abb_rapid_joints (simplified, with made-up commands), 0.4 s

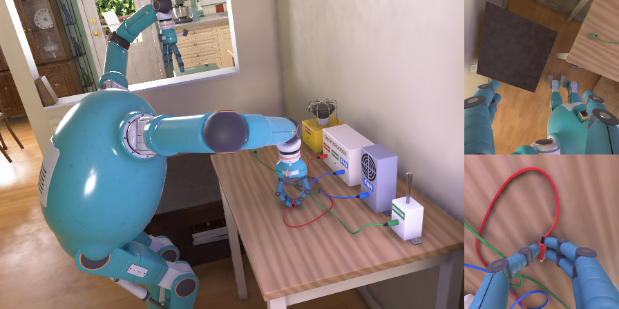R joints 100 110 -87 121 95 -66 -104, 411 -411 17, 3 2 -100, -73 68 -1, 6, tips 0 -11 145, 12 12 146, -12 12 146. L joints 165 91 -89 113 -48 112 -27, 357 256 356, 0 0 -100, 0 -100 0, 126, tips 0 75 145, 12 -74 147, -12 -74 147. Torso joints 348. Base. Camera -169 -1236 665, 39 82 -42, 86 -49 -13
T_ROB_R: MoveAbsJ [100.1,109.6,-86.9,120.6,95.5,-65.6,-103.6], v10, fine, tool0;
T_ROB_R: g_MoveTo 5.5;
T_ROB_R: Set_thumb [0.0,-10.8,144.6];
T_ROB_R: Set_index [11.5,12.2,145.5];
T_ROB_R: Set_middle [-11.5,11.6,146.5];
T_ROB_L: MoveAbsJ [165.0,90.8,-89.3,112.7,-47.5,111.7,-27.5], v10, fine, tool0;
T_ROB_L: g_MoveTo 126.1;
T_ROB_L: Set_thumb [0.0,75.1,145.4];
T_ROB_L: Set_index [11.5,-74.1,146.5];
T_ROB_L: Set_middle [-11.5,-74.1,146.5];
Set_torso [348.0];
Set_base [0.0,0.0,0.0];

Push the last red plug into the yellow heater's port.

T_ROB_R: MoveAbsJ [101.8,111.2,-84.3,120.8,98.1,-69.4,-104.6], v80, fine, tool0;
T_ROB_R: g_MoveTo 0.0;
T_ROB_R: Set_thumb [0.0,7.3,135.6];
T_ROB_R: Set_index [11.5,-1.8,140.5];
T_ROB_R: Set_middle [-11.5,-4.5,139.5];
T_ROB_L: MoveAbsJ [165.0,90.7,-89.3,112.6,-47.5,111.7,-27.5], v10, fine, tool0;
